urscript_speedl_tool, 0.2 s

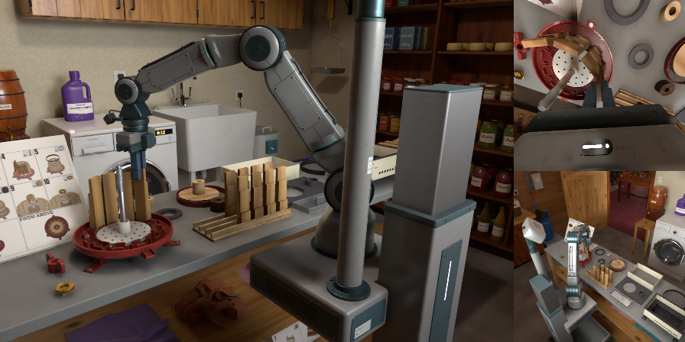R -313 326 1067, 0 100 1, 34 -1 94, 9. Base. Camera 1265, 0 28 96, 100 -1 0

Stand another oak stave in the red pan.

speedl(in_tool([0.000, 0.004, 0.020, 0.04, 0.01, 0.00]), a=5)
rq_move(254)
set_base([0.000, 0.000, 0.00])
